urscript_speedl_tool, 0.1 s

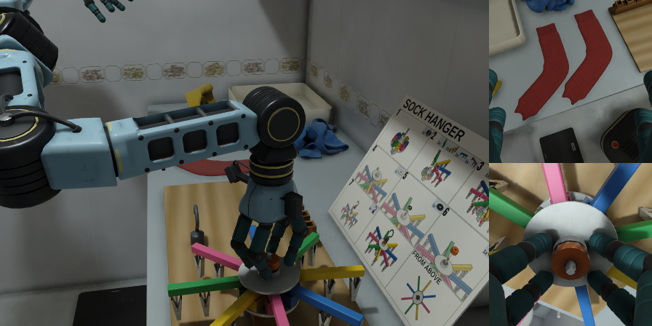R 35 418 584, 0 100 0, 74 0 67, 29, tips 18 -22 131, 19 22 131, -19 23 131, -19 -23 131. L -329 135 1270, 68 73 -3, -14 9 -99, 112, tips 19 66 131, 19 -66 131, -19 -66 131, -19 66 131. Base. Camera 1339, 0 41 91, 100 0 0

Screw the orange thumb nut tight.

speedl(in_tool([0.000, 0.000, 0.000, 0.00, 0.00, -2.17]), a=5) # right
rq_move(190) # right
set_thumb([0.000, 0.000, 0.000]) # right
set_index([0.000, 0.000, 0.000]) # right
set_middle([0.000, 0.000, 0.000]) # right
set_ring([0.000, 0.013, 0.002]) # right
speedl(in_tool([0.000, 0.000, 0.000, 0.00, 0.00, 0.00]), a=5) # left
rq_move(0) # left
set_thumb([0.000, 0.000, 0.000]) # left
set_index([0.000, 0.000, 0.000]) # left
set_middle([0.000, 0.000, 0.000]) # left
set_ring([0.000, 0.000, 0.000]) # left
set_base([0.000, 0.000, 0.00])
